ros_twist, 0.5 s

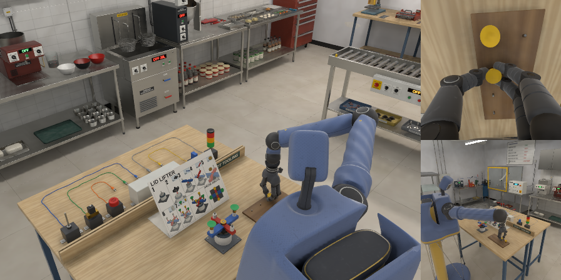R 635 -406 35, 0 0 -100, -100 -7 0, 5, tips 0 -15 176, 15 14 178, -15 11 178. Base. Camera -508 672 1372, 72 -44 -53, -53 -85 -1

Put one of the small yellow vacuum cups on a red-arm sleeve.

twist: {linear: {x: 0.001, y: 0.001, z: 0.023}, angular: {x: 0.00, y: 0.00, z: 0.00}}
gripper: {position: 0.000}
thumb: {thumb_x: 0.000, thumb_y: 0.003, thumb_z: -0.001}
index: {index_x: 0.000, index_y: -0.002, index_z: -0.001}
middle: {middle_x: 0.000, middle_y: 0.000, middle_z: 0.000}
cmd_vel: {linear: {x: 0.000, y: 0.000}, angular: {z: 0.000}}
